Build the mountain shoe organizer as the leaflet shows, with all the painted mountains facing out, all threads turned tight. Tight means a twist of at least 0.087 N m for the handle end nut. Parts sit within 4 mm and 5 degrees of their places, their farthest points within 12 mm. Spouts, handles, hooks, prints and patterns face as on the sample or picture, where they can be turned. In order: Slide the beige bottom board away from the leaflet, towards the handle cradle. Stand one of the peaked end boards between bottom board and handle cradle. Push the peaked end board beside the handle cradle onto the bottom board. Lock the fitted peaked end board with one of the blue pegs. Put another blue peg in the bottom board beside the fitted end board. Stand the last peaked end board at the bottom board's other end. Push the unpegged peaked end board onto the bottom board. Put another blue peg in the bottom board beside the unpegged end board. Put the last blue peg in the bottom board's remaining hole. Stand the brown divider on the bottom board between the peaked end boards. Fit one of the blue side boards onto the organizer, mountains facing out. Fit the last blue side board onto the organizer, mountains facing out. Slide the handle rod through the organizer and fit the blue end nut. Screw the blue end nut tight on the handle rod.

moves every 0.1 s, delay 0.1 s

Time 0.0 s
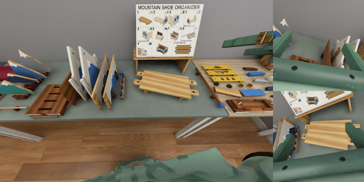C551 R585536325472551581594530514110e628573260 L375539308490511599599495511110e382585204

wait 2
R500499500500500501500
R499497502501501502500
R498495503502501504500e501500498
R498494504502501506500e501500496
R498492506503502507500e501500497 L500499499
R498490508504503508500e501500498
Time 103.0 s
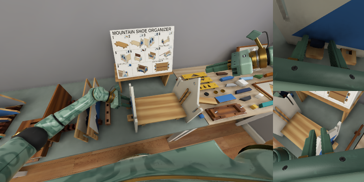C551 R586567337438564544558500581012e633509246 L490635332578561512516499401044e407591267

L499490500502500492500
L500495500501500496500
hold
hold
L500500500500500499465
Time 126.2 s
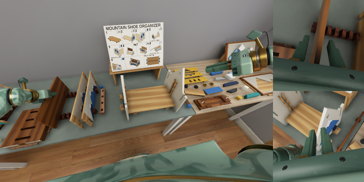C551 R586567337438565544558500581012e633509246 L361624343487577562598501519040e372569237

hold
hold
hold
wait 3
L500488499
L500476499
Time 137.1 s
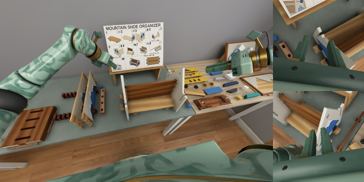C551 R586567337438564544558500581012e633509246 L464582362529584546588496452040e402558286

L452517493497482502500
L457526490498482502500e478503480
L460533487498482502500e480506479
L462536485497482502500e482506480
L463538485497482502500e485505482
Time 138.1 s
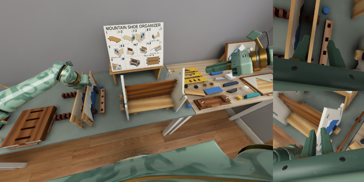C551 R586567337438565544558500581012e633509246 L420612351493589546599500516040e383562267

hold
hold
hold
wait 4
L501503501
L500508501
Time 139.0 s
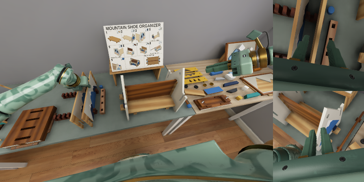C551 R586567337438565544558500581012e633509246 L418614350491589545598501519040e382563266

L499515502
L499520503
L499522503500499500500
L499520503
L499516502
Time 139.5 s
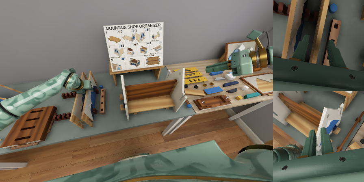C551 R586567337438565544558500581012e633509245 L418624352490589545598501519040e385567266

L499510501
L500505500
hold
hold
L500499500500500500460
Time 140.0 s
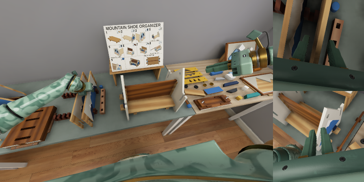C551 R586567337438565544558500581012e633509245 L418628352490589545598501519040e386569266

hold
hold
hold
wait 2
L500489499
L500478499
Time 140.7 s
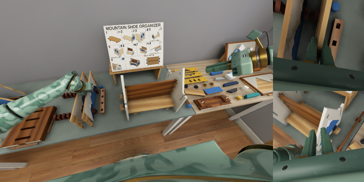C551 R586567337438565544558500581012e633509245 L418628352490589545598501519009e386569266

L501467499500501500500
L504460499500503500500
L511455497501507500500
L518453495501511500500
L521451494500514500500
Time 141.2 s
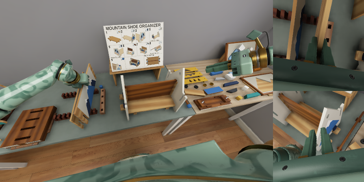C551 R586567337438565544558500581012e633509245 L421608351494589546599501512009e383561267

L522451494500515500500
L523451494500515500500
L523451494500515500500
L523451494500515500500
L523451494501515500500
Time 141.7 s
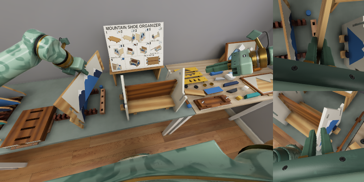C551 R586567337438565544558500581012e633509245 L434581348507589545599501483009e382548271

L523451494501515500500
L522452494500515500500
L521454494500514500500
L520458494501512499500
L515468495501509499500
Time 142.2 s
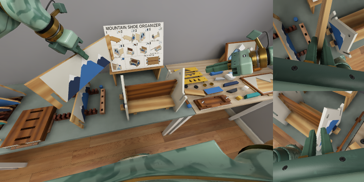C551 R586567337438565544558500581012e633509245 L446555345519589541590500457009e386534276

L509479497500506500500
L504489499500503500500
hold
hold
hold
hold
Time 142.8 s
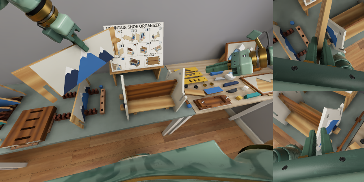C551 R586567337438565544558500581012e633509245 L449548344523589540586500450009e388529278

hold
L499500499
hold
L500499498
hold
hold
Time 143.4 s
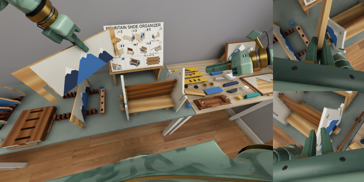C551 R586567337438565544558500581012e633509245 L449548344523589540586500450009e388529278

B500499500
B500493500
B500482499
B500471499
B500465499
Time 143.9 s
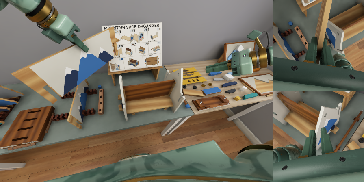C551 R586567337438565545558500581012e633509245 L449548344524589540586500450009e387529278

B500464499
B500470500
L497499499 B500480500
hold
hold
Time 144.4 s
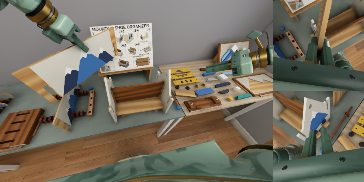C551 R586567337438564544558500581012e632509245 L449548344523589540586500450009e387529277

hold
hold
hold
hold
hold
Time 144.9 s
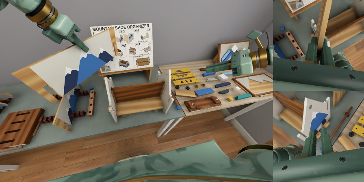C551 R586567337438564544558500581012e633509245 L449548344523589540586500450009e388529278

L501499498500501500500
L514497493500506500500
L529496487500511500500
L538499481500513500500
L542505477500515500500
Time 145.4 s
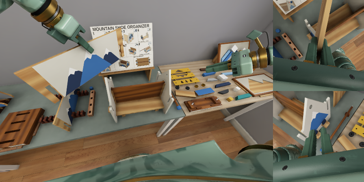C551 R586567337438565544558500581012e633509245 L458547340527589537580500440009e390528279

L543510475500515500500
L543513474500514500500
L544515473499514500500
L544515473499515499500
L543515473500515499500
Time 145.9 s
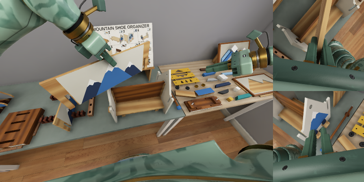C551 R586567337438565544558500581012e633509245 L482554326536589527561500420009e398532286

L542515474500514500500
L540517478500514500500
L538520484500515500500e525517512
L533527495499516500500
L527532505500516499500
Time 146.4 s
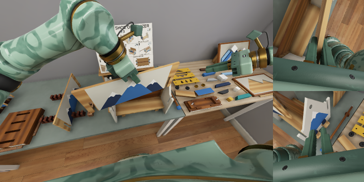C551 R586567337438565545558500581012e633509246 L504565315543589516535500406009e412539294

L520531510500513499500
L513524510500509500500
L506512506500505500500
L501503502
hold
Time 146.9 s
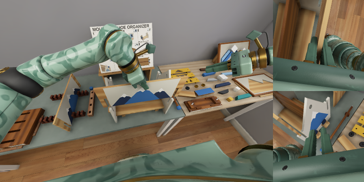C551 R586567337438565544558500581012e633509246 L513578318546589507517499401009e420547296

hold
hold
L500502502
L501505504501500500500
L502507504
L501508503500500501500
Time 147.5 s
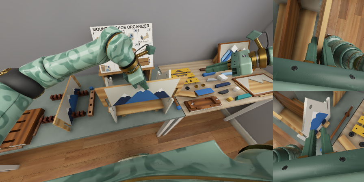C551 R586567337438565544558500581012e633509246 L513580320546589507517499401009e420548296

L500509502
L500510501
L500514500
L500520499
L500525499
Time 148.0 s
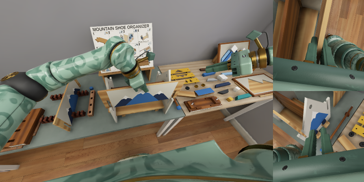C551 R586567337438565544558500581012e633509246 L514587321545589507517499401009e421551296

L500526500
L500523500
L500520500
L500516500
L500513500
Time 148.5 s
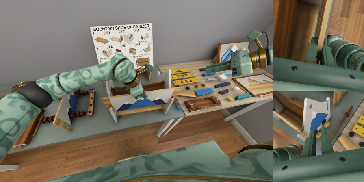C551 R586567337438565544558500581012e633509246 L514600321545589507517499401009e421558294

L500510500
L501507500
L500503500
hold
hold
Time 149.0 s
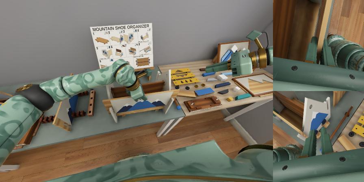C551 R586567337438565544558500581012e633509246 L514604320545589507517499401009e421561293

L500499500501500500500
hold
hold
L500501500
L500503500
L500509500
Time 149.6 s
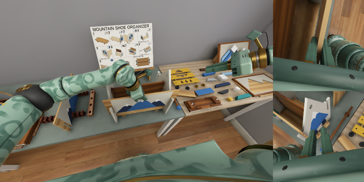C551 R586567337438565545558500581012e633509246 L513605320545589507517500401009e421561293

L500513501
L500516501
L500517501
L500518501
L500518500
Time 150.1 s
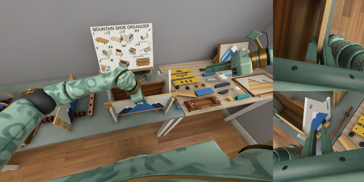C551 R586567337438564545558500581012e633509246 L513612321545589507517500401009e421565292

L500517500e502513495
L500516500
L500512501
L500507501
L500504501
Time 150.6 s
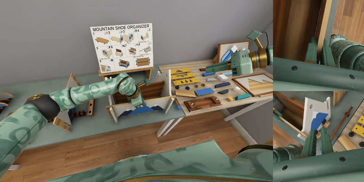C551 R586567337438564545558500581012e633509246 L514619321545589507517500401009e422570290

L500500500
L500499500
hold
hold
hold
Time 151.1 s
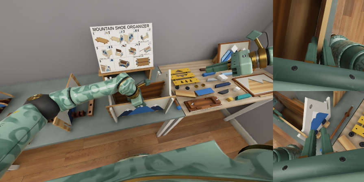C551 R586567337438564544558500581012e633509246 L513619320545589507517500401009e422570290

L500499500500500500531
hold
hold
hold
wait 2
L499489500
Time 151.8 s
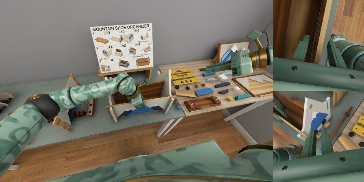C551 R586567337438565544558500581012e633509246 L514619320545589507517500401040e422570290

L497477499
L494468498500499500500
L489463497499497501500
L478467494498493502500
L467472491497489502500
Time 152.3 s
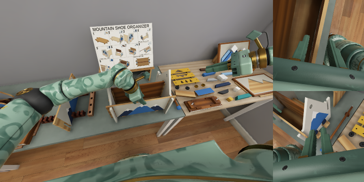C551 R586567337438564544558500581012e633509246 L511606320544589508519499402040e418562292

L459476489495486503500
L455479488495484503500
L453480488495483503500
L453481488494483504500
L451485488494484504500
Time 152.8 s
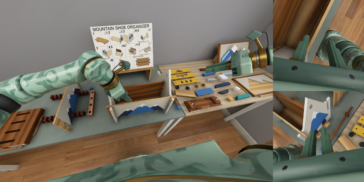C551 R586567337438564544558500581012e633509246 L489592315537592513545494411040e400554286

L450490488495484504500e467493474
L449497491495484504500
L449503496495484503500
L449509501495484503500
L449514504495483504500
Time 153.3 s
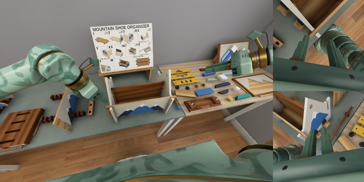C551 R586567337438564544558500581012e633509246 L461588310527595514571490430040e383549271

L449516506495483504500
L449515506495484504500
L450515506495484504500
L450516506495483504500
L450515506496483503500
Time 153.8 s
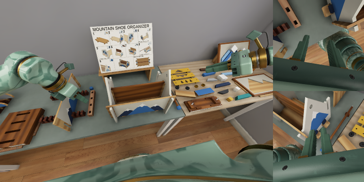C551 R586567337438564544558500581012e633509246 L433596314517598512590490457040e372549257

L450515506496484503500
L450515505495484504500
L451515505495483504500
L451515506496483504500
L451515506496484504500
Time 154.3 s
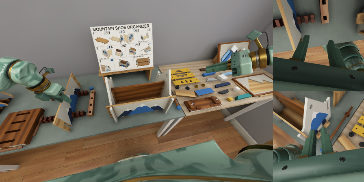C551 R586567337438564545558500581012e633509246 L405605317507600507599493488040e369549248

L452514505496485504500
L456513505496486503500
L468509504497489502500
L481505503499493502500
L492502501
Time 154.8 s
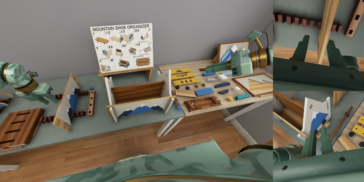C551 R586567337438565544558500581012e633509246 L381613319501600500599499516040e369550249

L498501500500499501500
hold
hold
hold
hold
B501499500
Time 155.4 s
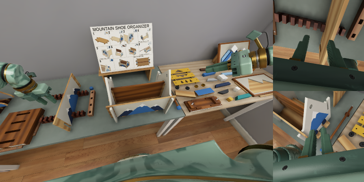C551 R586567337438565544558500581012e633509246 L379613320499600500598501519040e369550249

B506497500
B512495500
B518492501
B522490501
B525489501
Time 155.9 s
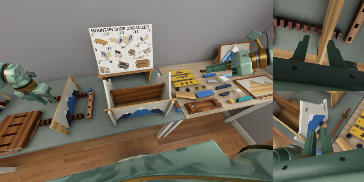C551 R586567337438565545558500581012e633509244 L379613320500600500598500519040e369550248

B526488501
B525488501
B523490501
B519492501
B514494501
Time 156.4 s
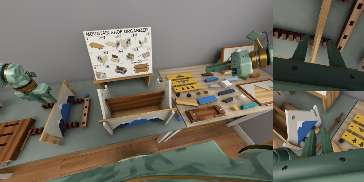C551 R586567337438565544558500581012e633509244 L379613320499600500598501519040e369550248

B508496501
hold
hold
hold
hold
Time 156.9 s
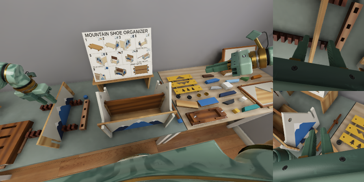C551 R586567337438564544558500581012e633509246 L379613320499600500598501519040e369550249

hold
hold
hold
L500503499
L500509499
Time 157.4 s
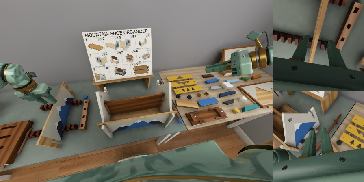C551 R586567337438564544558500581012e633509246 L379613320499600500598501519040e369550249

L500515498
L499520497
L499522497
L500522498
L500517498
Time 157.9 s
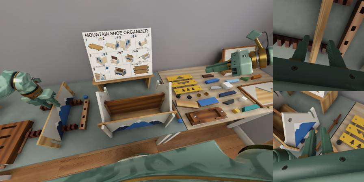C551 R586567337438565544558500581012e633509246 L378623319499600500598501519040e370553249

L500510499499500500500
L500504499
hold
hold
hold
L500500500500500500460
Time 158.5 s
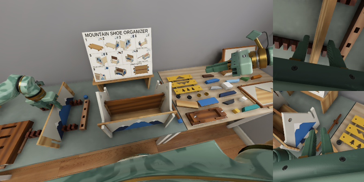C551 R586567337438565544558500581012e633509246 L378628318499600499598501519040e371556249

hold
hold
hold
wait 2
L500489499
L500478499
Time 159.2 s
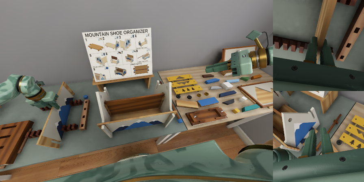C551 R586567337438565544558500581012e633509246 L378628318499600499598501519009e371556249

L501468501501499500500
L503461501501497500500
L509456504500493500500
L515455507500488500500
L519453510500485500500
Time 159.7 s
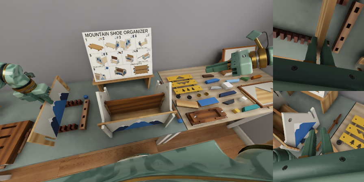C551 R586567337438565545558500581012e633509246 L380610319499600499597501524009e369549249

L520453510500484500500
L520453510500484500500
L520453510500484500500
L519453509500484500500
L519454509500484500500
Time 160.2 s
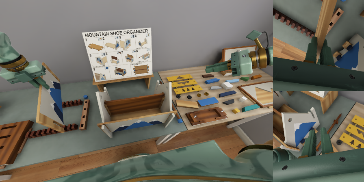C551 R586567337438565544558500581012e633509246 L391585325500600499585501553009e372540257

L520453510500484500500
L521453510500484500500
L522456510501484501500e514469516
L523459510501484501500e517467515
L528466511500484500500e519474516
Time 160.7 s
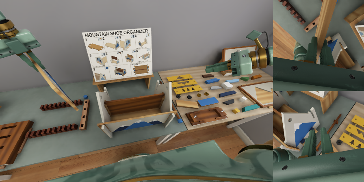C551 R586567337438565544558500581012e633509246 L402559330499600499563501578009e379526266

L534474512500484500500e522479519
L540484514500484500500e524486521
L544491515500483500500
L547494516500483500500
L548496515500484500500e531495522
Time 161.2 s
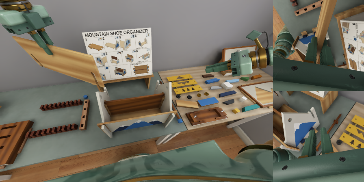C551 R586567337438565544558500581012e633509246 L422547338499600499534502594009e392516278

L547500514501485500500
L546505512501486500500
L545512509500489500500
L544518506500492500500
L543522504500493500500
